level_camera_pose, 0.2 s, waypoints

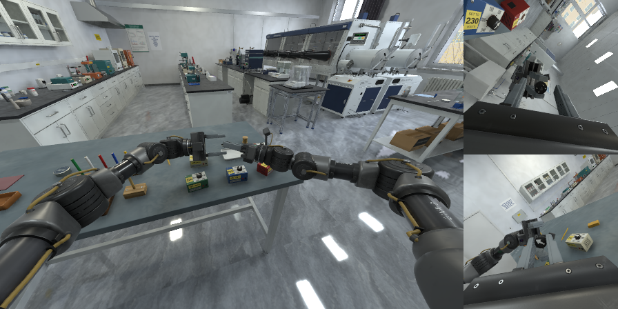R -16 309 528, -93 -7 37, 31 44 84, 22. L -34 312 531, 100 -5 7, -8 -87 48, 55. Head -12 34. Camera 1361, 0 56 83, 100 0 0
R496577382407493537531544584022 L491578383600495507492413548055 E500500

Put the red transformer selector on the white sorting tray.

R496577382407493537531544585000
